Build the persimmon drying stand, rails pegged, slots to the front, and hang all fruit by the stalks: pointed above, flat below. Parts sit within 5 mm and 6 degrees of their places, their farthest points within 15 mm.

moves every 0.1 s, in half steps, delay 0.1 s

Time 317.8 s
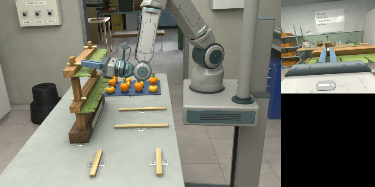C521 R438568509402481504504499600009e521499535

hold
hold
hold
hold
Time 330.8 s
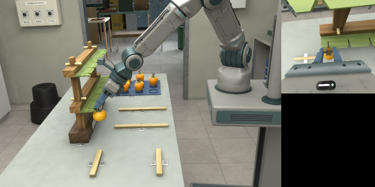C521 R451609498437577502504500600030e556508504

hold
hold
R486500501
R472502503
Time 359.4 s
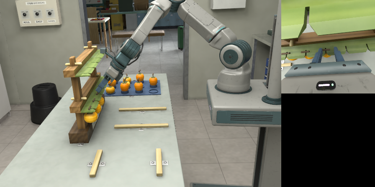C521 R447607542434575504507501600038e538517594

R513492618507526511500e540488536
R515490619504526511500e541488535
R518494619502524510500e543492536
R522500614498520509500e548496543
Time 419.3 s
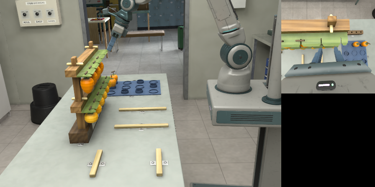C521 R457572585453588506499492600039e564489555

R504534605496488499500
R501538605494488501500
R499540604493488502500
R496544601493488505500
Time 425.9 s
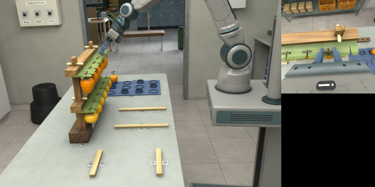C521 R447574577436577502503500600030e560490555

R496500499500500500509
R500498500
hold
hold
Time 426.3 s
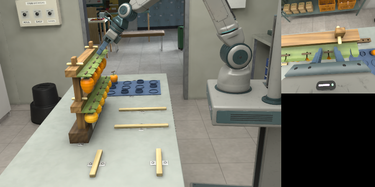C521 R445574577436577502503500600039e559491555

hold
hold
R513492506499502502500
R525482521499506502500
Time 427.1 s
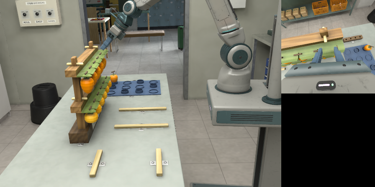C521 R449571590435575510518502598039e563489556

R501506623496532502500
R495518621494526501500
R488532618494520495500
R486544613492516494500
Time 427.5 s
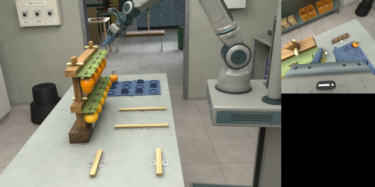C521 R449572612437575520536505593039e557492561

R484554607495512493500
R488562602497512495503
R492568597498510493500
R497574594499510494500e451556553
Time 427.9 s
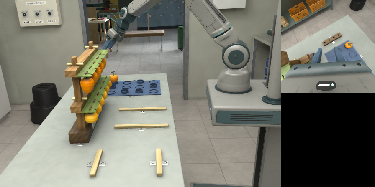C521 R446584637444579523546507588042e545502572

R501580589503508497500e459556552
R508584585506508499500e468554554
R512588583506508499500e474554556
R513588581506508499500
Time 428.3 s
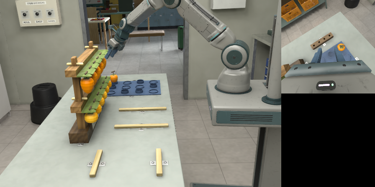C521 R446601655447580528552505585042e536513583

R511584577506508499500
R512574567504508501500
R509552549504506501500
R506532531
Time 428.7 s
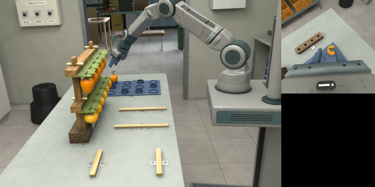C521 R449617670449579533556502582042e532525595

R503514513
hold
hold
hold
R495514503
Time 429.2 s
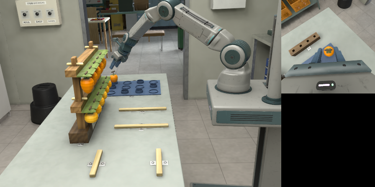C521 R449620672449579534557501582042e531528598

R489528507
R487534510501502498500
R488528508
R493516502500500500500
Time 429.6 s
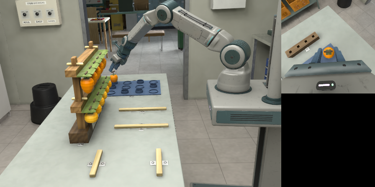C521 R447625674450579535558501582042e529532599

hold
hold
R500498500
R500498500500500500488
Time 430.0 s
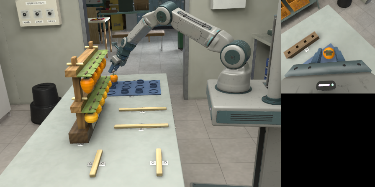C521 R447627674450579535557501582042e529534600

hold
hold
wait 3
R500480497
R501460490500498500500
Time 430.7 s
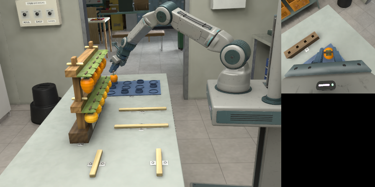C521 R447626674450579534557501582030e529534600

R504438467502494501500
R509432440502488501500
R511430418502484501500
R516432409500482500500
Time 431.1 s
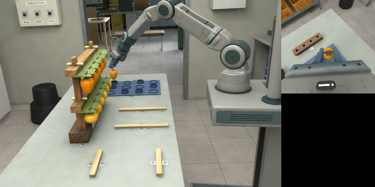C521 R447616668448579533554501584030e532525595

R517434408500482500500
R520432407500480500500
R524432408499480502500
R528432411499480502500
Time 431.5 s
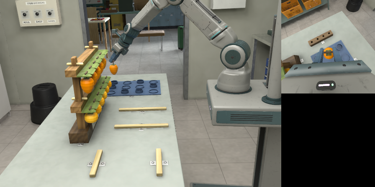C521 R451602649443578526543500590030e542509587

R529432412499480502500
R530434411499480502500e560446453
R524438406499480502500
R514444399500478500500
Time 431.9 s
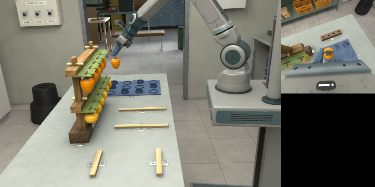C521 R456590634440578519531501595030e555497579

R499450395500476500500
R489458394502478501500
R481466401502480501500
R479472410503482500500
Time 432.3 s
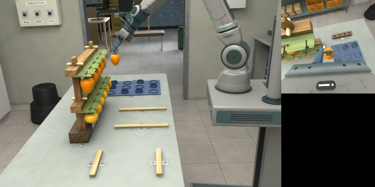C521 R458578610437577508514501599030e564490570

R483480436500486500500
R491488461500492500500
R496494486500496500500
hold
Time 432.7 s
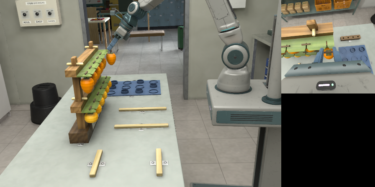C521 R455574597436577503505500600030e565489566

hold
hold
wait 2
R487500500
R472500500499500502500
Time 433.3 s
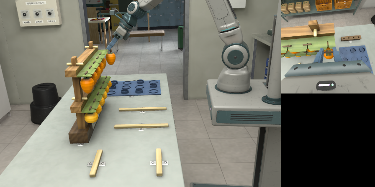C521 R454574596436577502504500600030e565489566

R463500500
R466498503
R475500502
R482502500
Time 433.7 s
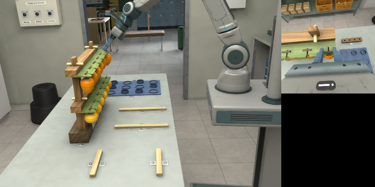C521 R448574596436577502504501600030e560491567

R489502501
R497500500500500500509
hold
hold
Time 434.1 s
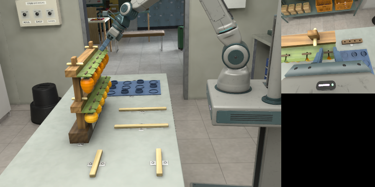C521 R445575596436577502504501600033e558492567

hold
R516490500500500500521
R535478498
R561462496
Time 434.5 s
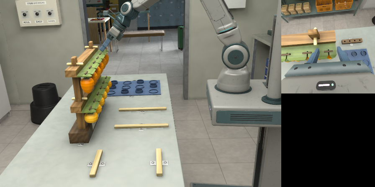C521 R447573596436577502504501600060e559492567

R576454496
R581454497
R572458498
R551470498
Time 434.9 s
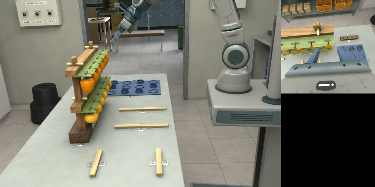C521 R460566595436577502504501600060e573486563

R530482499
R513494500
hold
R500500500
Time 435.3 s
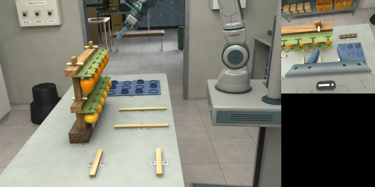C521 R468561595436577502504501600060e581484561

hold
hold
hold
hold
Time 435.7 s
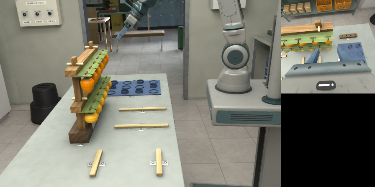C521 R468561595436577502504501600060e581484561

hold
hold
hold
